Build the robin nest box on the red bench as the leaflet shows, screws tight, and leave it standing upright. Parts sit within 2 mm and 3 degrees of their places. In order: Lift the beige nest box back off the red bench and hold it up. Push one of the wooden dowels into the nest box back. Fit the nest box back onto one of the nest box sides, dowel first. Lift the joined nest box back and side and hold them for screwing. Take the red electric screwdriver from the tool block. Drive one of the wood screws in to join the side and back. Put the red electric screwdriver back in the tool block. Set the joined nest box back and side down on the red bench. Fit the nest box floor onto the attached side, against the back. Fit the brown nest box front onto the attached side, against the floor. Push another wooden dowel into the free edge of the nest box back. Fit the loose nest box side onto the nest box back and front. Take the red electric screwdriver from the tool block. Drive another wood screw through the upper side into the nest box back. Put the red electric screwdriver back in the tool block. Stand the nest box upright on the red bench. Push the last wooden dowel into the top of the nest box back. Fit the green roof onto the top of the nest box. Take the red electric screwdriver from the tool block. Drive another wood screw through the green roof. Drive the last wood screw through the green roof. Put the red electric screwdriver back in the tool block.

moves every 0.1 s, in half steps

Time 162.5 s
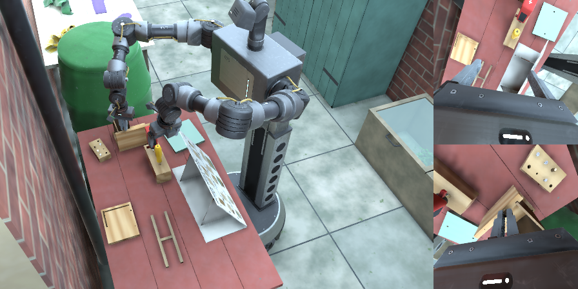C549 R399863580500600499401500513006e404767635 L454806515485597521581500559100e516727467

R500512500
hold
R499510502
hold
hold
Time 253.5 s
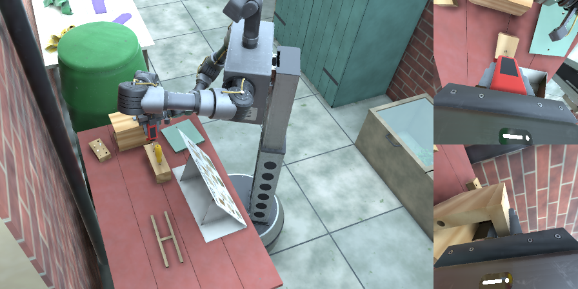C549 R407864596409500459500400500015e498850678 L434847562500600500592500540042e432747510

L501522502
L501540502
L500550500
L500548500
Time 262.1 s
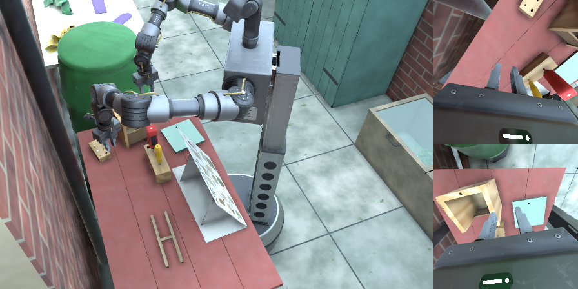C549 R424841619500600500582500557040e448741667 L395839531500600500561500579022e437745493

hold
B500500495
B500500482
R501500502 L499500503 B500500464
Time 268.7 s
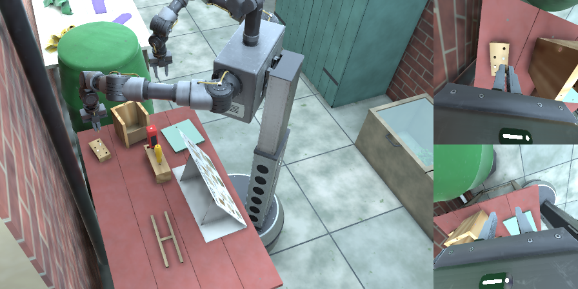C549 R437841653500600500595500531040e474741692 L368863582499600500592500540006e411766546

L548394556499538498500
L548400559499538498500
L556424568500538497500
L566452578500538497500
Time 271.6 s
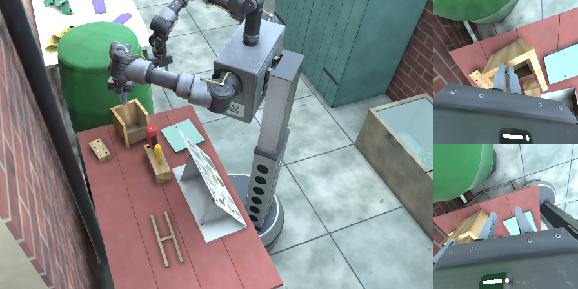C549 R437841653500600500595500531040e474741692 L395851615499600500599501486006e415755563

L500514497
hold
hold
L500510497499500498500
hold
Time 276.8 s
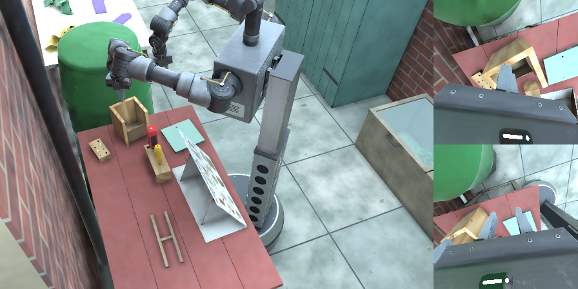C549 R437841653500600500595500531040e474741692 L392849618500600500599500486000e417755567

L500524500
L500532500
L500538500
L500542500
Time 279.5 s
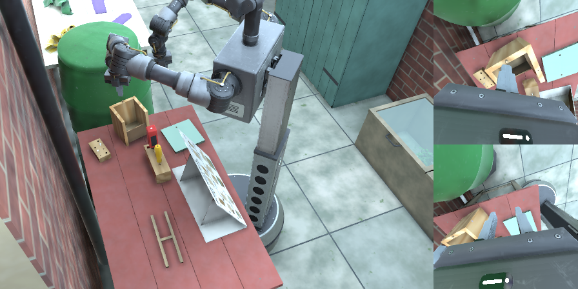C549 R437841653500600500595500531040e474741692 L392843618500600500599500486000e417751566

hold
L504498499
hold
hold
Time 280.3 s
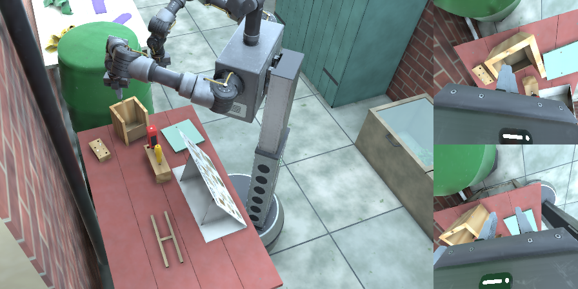C549 R434841648500600499593500536040e470741689 L391843610500600500600500492000e418751561

B500500552
B500500549
L501500497 B500500535
B500500517
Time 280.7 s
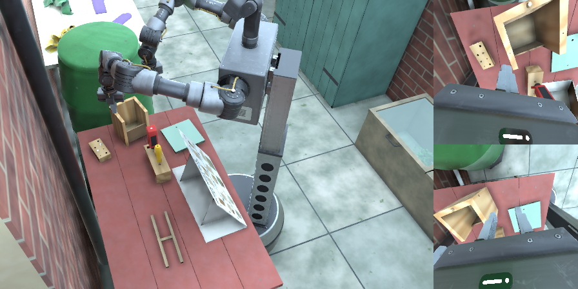C549 R427841631500600500588499548040e457741677 L389843588500600501600500505000e423751543

R503500510 L504498511
hold
hold
hold
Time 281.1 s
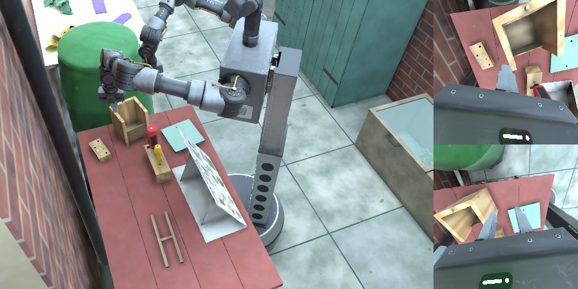C549 R428841632500600500588500547040e457741677 L390843590500600500600500504000e423751542

hold
hold
hold
R502500504
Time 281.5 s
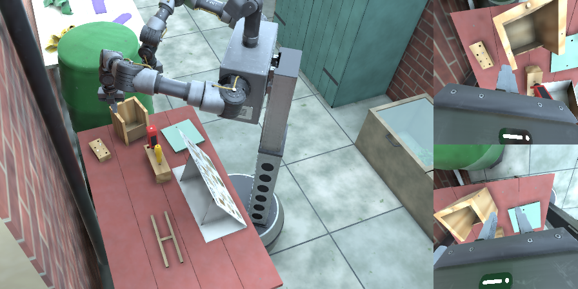C549 R428841632500600500588500548040e457741677 L390843589500600500600500504000e423751542

hold
hold
R514496492500512496487
R532494487497526490500
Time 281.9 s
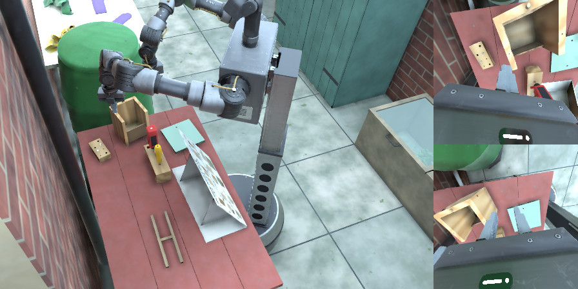C549 R429841631502600499590498543029e457741677 L390843589500600500600500504000e423751542

R556496481496544484500
R571502475495560478500 L504498503500498500540
R567524472493570474500 L519488501500490500540
R556548476492572473500 L538476499502478499540
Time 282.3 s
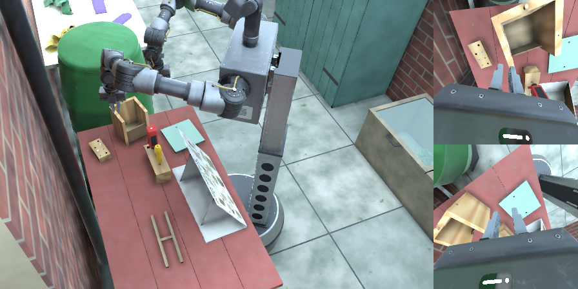C549 R442844626515598491599485502027e456746681 L392842590500600501600500509020e423751542

R545570478491574471500 L568462499504460498540
R537582480491574471500 L592454502505444497540e502470446
R536588483494574472500 L613462502505436497534e504470450
R533586482492574473500 L625476503507434496500e504482457
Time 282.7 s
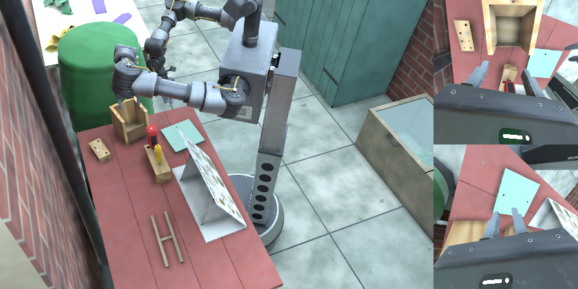C549 R450860622526593475582465455027e456766689 L411834590500600505589498546076e424745531

R532584483493572474500 L632490503506432494500e501498468
R528580485493568474500 L631496501506432494500e499506482
R520562487494554481500 L629500502506434494500e498508501
R513542491496536489500 L629504502506434494500e498504517
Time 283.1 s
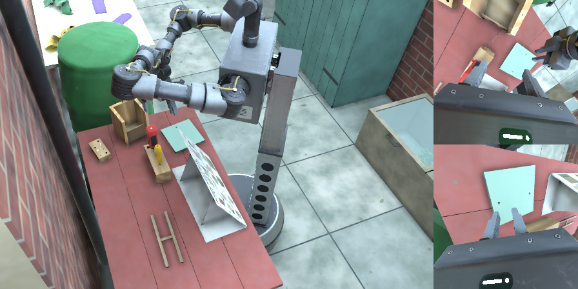C549 R455875619527587459549451428027e462786696 L437833590499600510558493581076e424745527

R507520496497518495500 L624514501506432494500e498510538
R504508498499506498500 L612530500506432494500
L591560503506434494500e496534568
R500500500500500500500 L568590504506434494500e499550578
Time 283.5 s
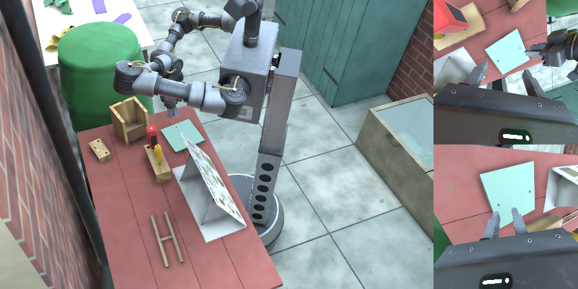C549 R455876619526587457545450426027e463789698 L458842591497599513515487598076e423749538

L553608501506434494500e499580573
L548618501506432494500e501606568
L546618500505434497500e508620564
L543610499505438497500e514618551
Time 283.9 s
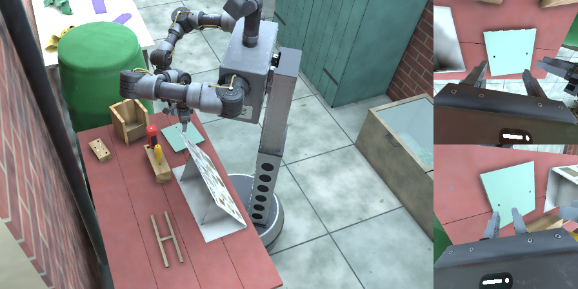C549 R455876619526586457545450426027e463789698 L467865591493599515469484594076e424768552

L536588499505450497500e517596534
R500500500 L524562498504464498500
L512530500502482499500
hold
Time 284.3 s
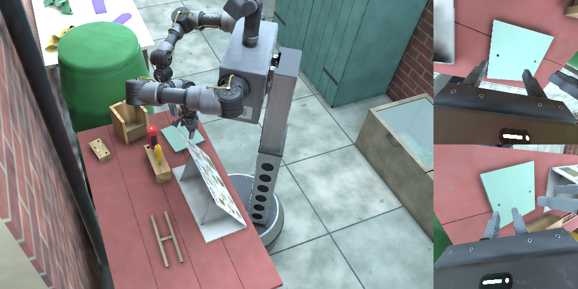C549 R455876619526587457545450426027e463789698 L472876591491598515449483584076e427783557

hold
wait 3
R499500498 L497500499
hold
hold
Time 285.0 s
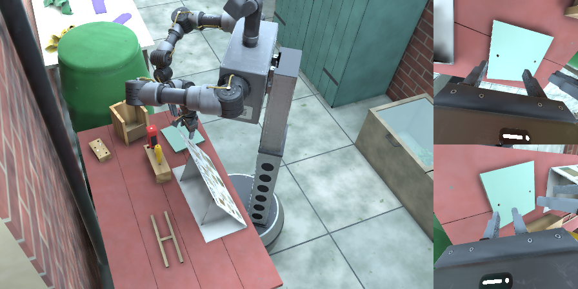C549 R455876619526587457545450426027e463789698 L471876591491598515449483584076e426783556

hold
R500510500 L500512500
R500524500 L500524500
R500540500 L502540499
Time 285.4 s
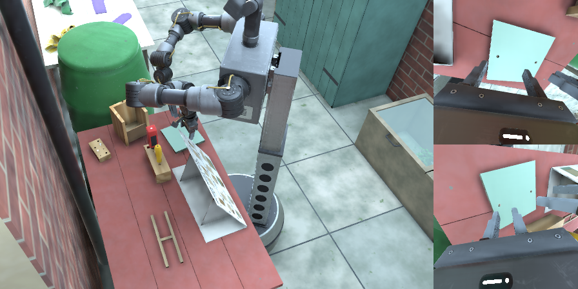C549 R455879619526587457545450426027e463791697 L471878591491598515449483584076e427785555

R501548497 L502550499
R501546497 L502546499499500503500
R501534497 L501534502
R500520500 L503520501
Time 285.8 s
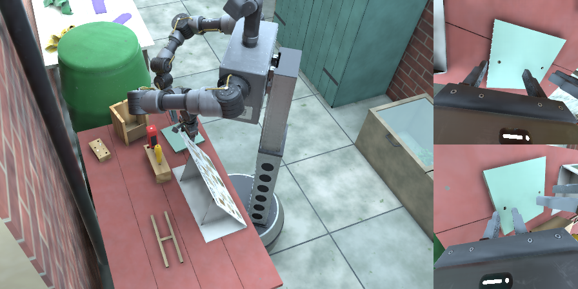C549 R455887618526586457545450426027e464796695 L471887591490598515449483584076e428794554

R501512502 L502514499
R500514500 L500514500
R500518500 L498518501
R500522500 L500522500
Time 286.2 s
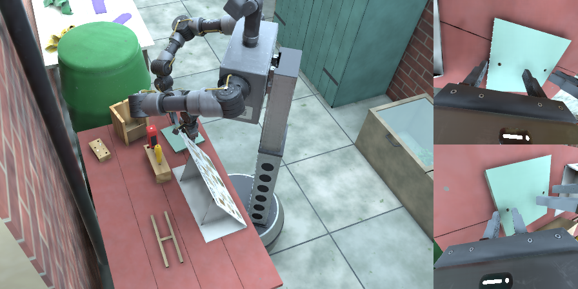C549 R455890618526586457545450426027e464798694 L472890591490598515449483584076e429797552

R500520500 L500520500
R502516499 L500516500
R499510498 L500510500
R500506500
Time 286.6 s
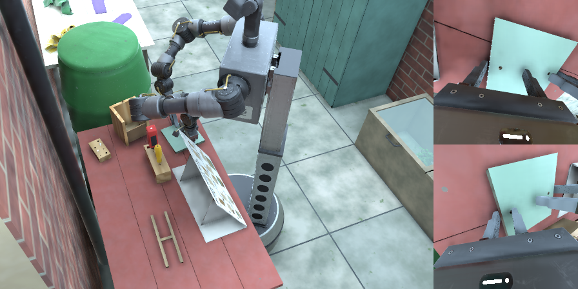C549 R455894618526586457545450426027e465800693 L472894591490598515449483584076e430800551

hold
hold
hold
R503500494 L497500504
R506500490 L496500509
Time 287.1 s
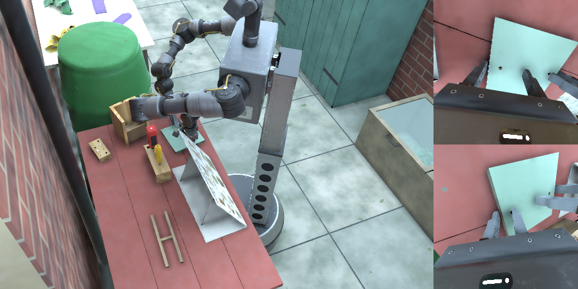C549 R455894618526587457545450426027e465801693 L471894591490598515449482584076e430800551

R507500487 L494500510
R508498489 L493500513
R509498484 L491500516
R512498480 L488498520
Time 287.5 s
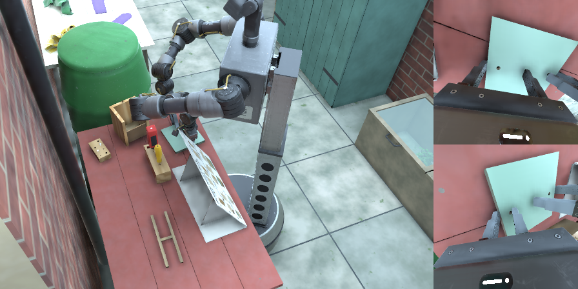C549 R456894617525587459545452425029e465801692 L471894592492599513449485585078e430800552

R512496480 L487494518
R512490480 L489488517
R513478482494502497500 L489476517506500503500
R514464483494504497500 L487464518506504503500e489466506
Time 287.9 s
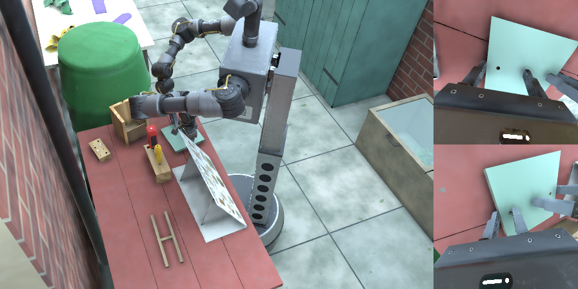C549 R456893617524588460545453424029e464800693 L471892592493599512449486585079e429798553

R513448486494508497500 L482448521507510505500e485452506
R510434490492514498500 L478434521509514504500e485438501
R511420494491522496500e513466550 L472418524509520504500
R510408497491526496500e515458553 L467406527508526502500
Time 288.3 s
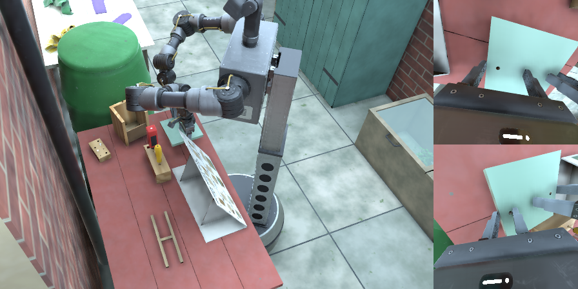C549 R456881620519589458537454419029e465793700 L468881593494599512458486590079e426786553

R512402498491530496500e518456554 L465402528508532502500
R511402496492530498500 L466402530508532502500
R509400495490530499500 L466400530509532504500
R506404494490530499500 L466402530511532503500
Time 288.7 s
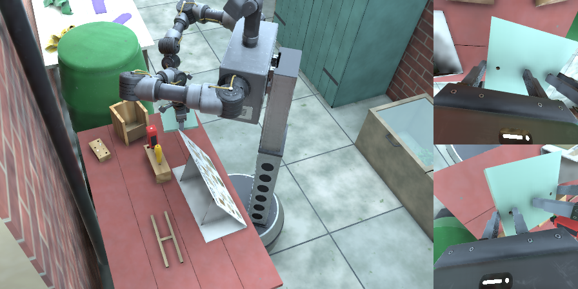C549 R456862623509589455518454413029e469782711 L462861595497599513480487597079e423767549

R500414491490530499500 L462414530510532501500
R491428487490532499500 L455430527510532501500
R480448481490532499500 L444450524510532501500
R471466477490532499500 L438466520509532500500
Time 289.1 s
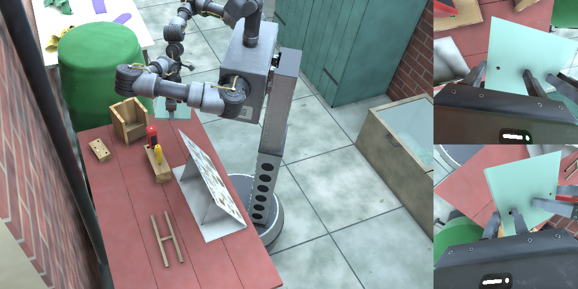C549 R454848625498589453498453412029e472775716 L454848596500599513502487599079e423755540

R461480474490532499500 L431480520511532499500
R452490471491532500500 L428490519511532499500
R450494471491532500500 L425496518511534499500e499500464
R449494469492532502500 L427498517509534500500
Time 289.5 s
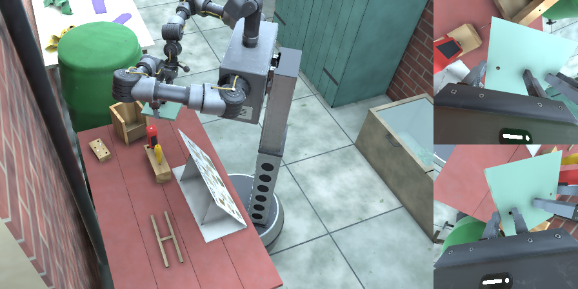C549 R446846624488589455477453414029e470774714 L439846596504599513525486596079e422753532

R449492469490532503500 L428496519509534500500
R446492468490534503500 L430496518509534500500
R445494466493534504500 L431496520511534499500
R442494465493534504500e477500467 L431498520511534499500
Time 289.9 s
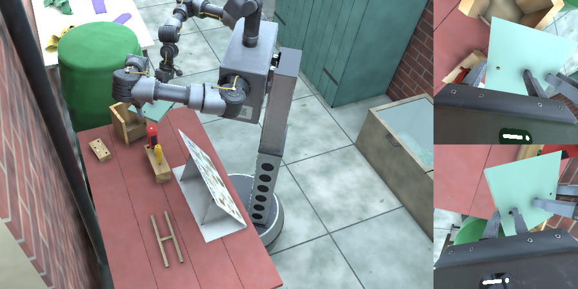C549 R437846622478588459458453422029e467774709 L423846596507599512546486588079e422752531

R440492465491534505500 L432498517508534498500
R438492466491534505500 L434498518508536498500
R439492467493534504500 L438498520508536498500
R440492469494534506500 L441498521507534496500
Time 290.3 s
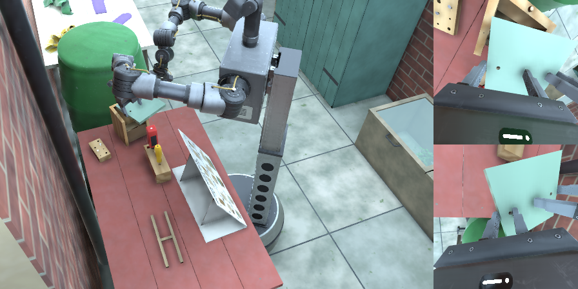C549 R427846618469588465441453434029e462773701 L407846596510599511566485574079e423752536

R444492469494530506500 L449498519507530496500
R450492471494526506500 L457500517507526496500
R459492475494520506500 L475500516507520496500
R468492479494514506500 L488500516505514497500
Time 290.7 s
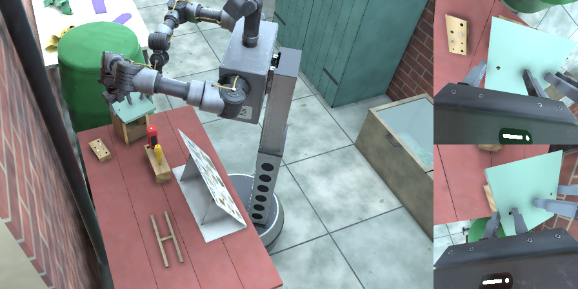C549 R419846615463588472431453445029e458773693 L396845596512599510577485562079e423752544

R478492485 L501500515504508495500
hold
hold
hold
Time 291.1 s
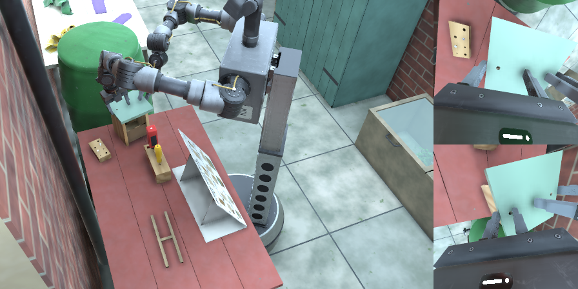C549 R418846614462588472429453447029e458773692 L394845597512599509579485559078e424752546

R486500487 L516508512506502494500
R486506487 L516516512
R486508487496500505500 L516520512507502492500
R484506488 L514518513
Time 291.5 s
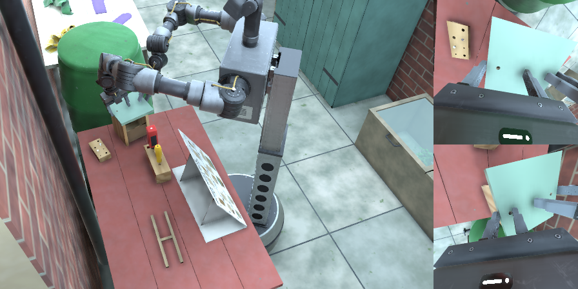C549 R417848614463589473429454447029e458774691 L394848596513599510579484559079e423753545

R486502487496502505500
L516504512
hold
hold
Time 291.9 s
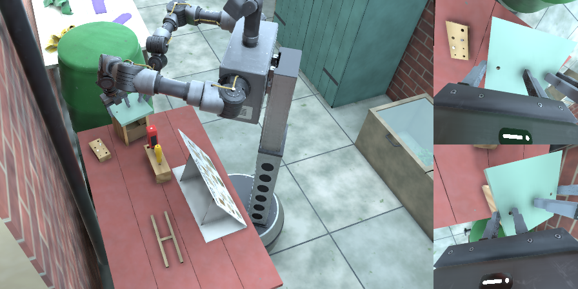C549 R417849614463589473428454447029e457775690 L394849596513599510579484559078e423754545

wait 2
L517502514
R487494489497500506500 L517502514
L517502514
R487496489 L517504514506500494500
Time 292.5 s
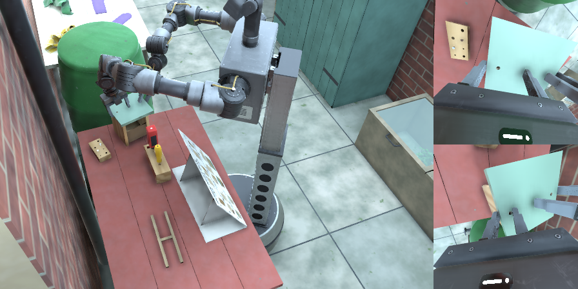C549 R417849614463589474429455447029e457775690 L394849596513599510579484559079e423755545

R488498491 L517506514
R488500491 L517508514
R488500491494500506500 L517508514
R487502489 L517508514
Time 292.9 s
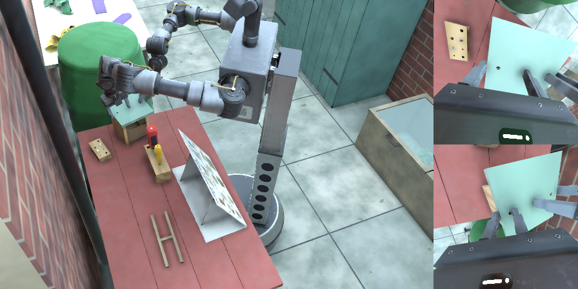C549 R417851614463589474429455446029e457776690 L394850597512599511579484559078e423756545

R487502489 L518508513
R487502489 L517510514
R487502489 L517510514
R487502489 L517510514
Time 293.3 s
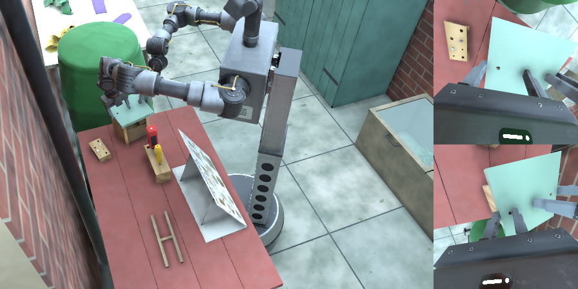C549 R418851614463589474429454446029e458777690 L394851596512599511579484559078e423756545

hold
hold
R485504490 L516510512
R485506490 L517512514
L517514514
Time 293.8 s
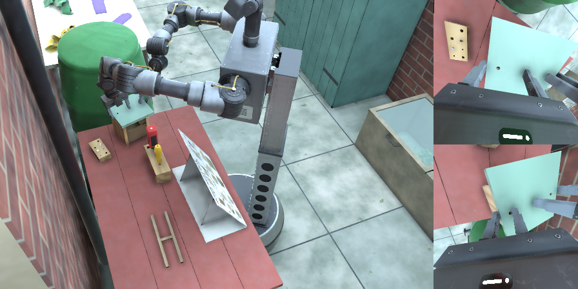C549 R418852614463589473429454447028e458777691 L394851596511599510579485559078e423756545

R485508490 L517516514
R485510490
R485512490 L517518514
R485514490 L517520514
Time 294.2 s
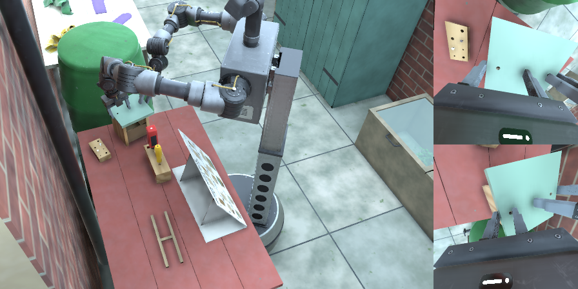C549 R418852614462589473429454447028e458778691 L394852596511599510579485559078e423757546

R485514490 L517522514
R484514488 L517522514
R484514488
L517520514
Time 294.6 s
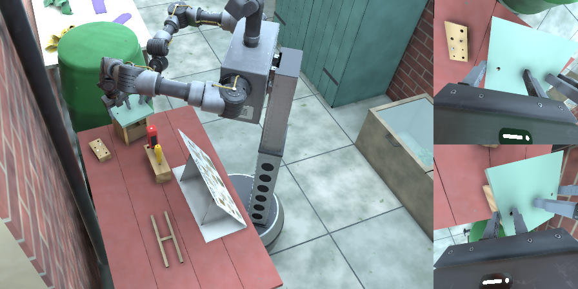C549 R418853614462589473429454447028e458778691 L394852597511599510579485559078e423757546

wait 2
R486512492 L516518512
R489510492 L512518509
R493508495 L508514507
R496506497 L505510504
